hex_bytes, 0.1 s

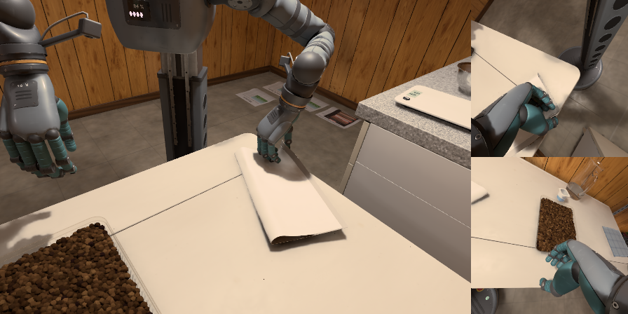R -263 304 391, 3 98 22, 26 20 -94, 36, tips 15 22 124, 21 73 125, 4 72 125, -12 73 122, -28 75 109. L 136 411 600, 39 90 19, 89 -42 17, 17, tips 15 -30 125, 21 -60 125, 4 -65 123, -12 -66 121, -29 -65 110. Camera 1192, 3 60 80, 100 -6 0

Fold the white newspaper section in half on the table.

7FF800800800800800A168008008008008008008008008008008008008008008007FF82480C89E80D82487C8028187F68047927F47FF7E17FD8017ED7FC800800800
